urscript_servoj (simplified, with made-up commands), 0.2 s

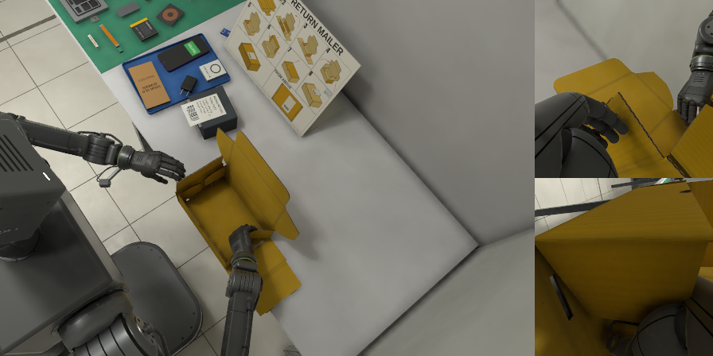R joints 5 44 -46 107 44 -23 -64, 424 -117 767, 65 4 -76, 0 100 5, 0, tips 14 35 103, 18 48 105, 3 46 104, -11 45 102, -23 45 92. L joints -23 52 -29 117 0 18 29, 334 122 849, 45 -58 -68, -45 50 -74, 59, tips 13 -4 104, 18 -75 105, 3 -75 105, -11 -75 102, -23 -75 92. Torso joints 760. Base. Camera 199 -292 1934, 30 23 -93, 79 -60 11
right: servoj([0.0955, 0.7754, -0.8094, 1.8673, 0.7687, -0.4057, -1.1210])
right: rq_move(255)
right: set_thumb([0.014, 0.035, 0.103])
right: set_index([0.018, 0.048, 0.105])
right: set_middle([0.003, 0.046, 0.104])
right: set_ring([-0.011, 0.045, 0.102])
right: set_little([-0.023, 0.045, 0.092])
left: servoj([-0.3959, 0.9148, -0.5100, 2.0386, 0.0047, 0.3089, 0.4991])
left: rq_move(69)
left: set_thumb([0.013, -0.004, 0.104])
left: set_index([0.018, -0.075, 0.105])
left: set_middle([0.003, -0.075, 0.105])
left: set_ring([-0.011, -0.075, 0.102])
left: set_little([-0.023, -0.075, 0.092])
set_torso([0.760])
set_base([0.000, 0.000, 0.0000])

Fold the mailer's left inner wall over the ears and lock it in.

right: servoj([0.0896, 0.7736, -0.8245, 1.8393, 0.7689, -0.3522, -1.1497])
right: rq_move(254)
right: set_thumb([0.013, 0.043, 0.101])
right: set_index([0.017, 0.040, 0.103])
right: set_ring([-0.010, 0.045, 0.102])
right: set_little([-0.023, 0.046, 0.092])
left: servoj([0.0155, 1.0648, -0.8988, 2.0660, -0.0876, 0.2062, 0.6793])
left: rq_move(67)
left: set_index([0.019, -0.076, 0.106])
left: set_little([-0.023, -0.076, 0.091])
